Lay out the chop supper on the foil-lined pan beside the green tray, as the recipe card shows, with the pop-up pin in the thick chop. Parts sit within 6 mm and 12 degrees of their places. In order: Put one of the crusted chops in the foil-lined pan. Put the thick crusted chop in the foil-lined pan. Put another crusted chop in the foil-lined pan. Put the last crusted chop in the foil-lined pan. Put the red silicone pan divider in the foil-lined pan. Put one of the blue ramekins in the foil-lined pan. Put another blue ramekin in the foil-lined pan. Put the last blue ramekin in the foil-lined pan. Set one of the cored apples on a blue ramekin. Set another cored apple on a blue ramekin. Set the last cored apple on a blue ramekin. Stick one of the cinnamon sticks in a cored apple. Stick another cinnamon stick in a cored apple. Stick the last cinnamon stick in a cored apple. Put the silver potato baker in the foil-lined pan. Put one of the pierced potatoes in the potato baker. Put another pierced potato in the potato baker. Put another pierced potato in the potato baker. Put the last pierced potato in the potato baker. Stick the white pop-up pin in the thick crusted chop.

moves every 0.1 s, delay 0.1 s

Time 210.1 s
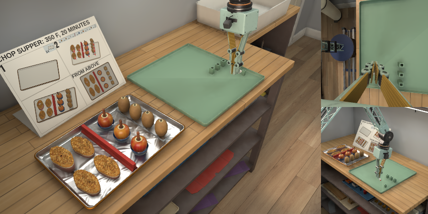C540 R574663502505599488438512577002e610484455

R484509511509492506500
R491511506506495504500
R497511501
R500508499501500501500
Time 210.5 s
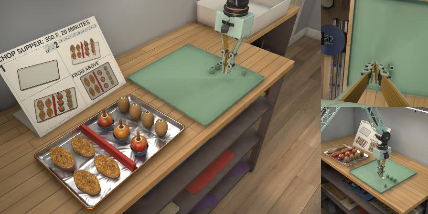C540 R568666506500600498430501571002e608484453

R501503500
hold
hold
R500507500
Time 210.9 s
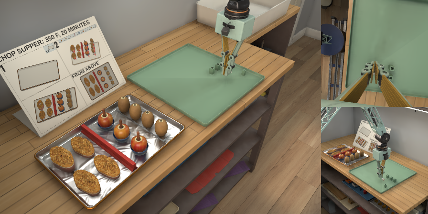C540 R568668506499600499430500571002e608485453

R500513500
R499516500
R500511500
R500505500
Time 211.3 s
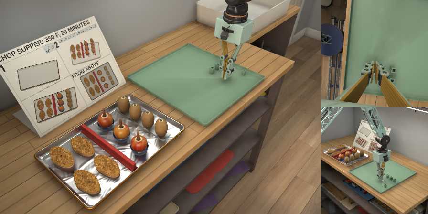C540 R568672505499600498430501571002e606488456

R500502500
hold
hold
R500501500500500501521
hold
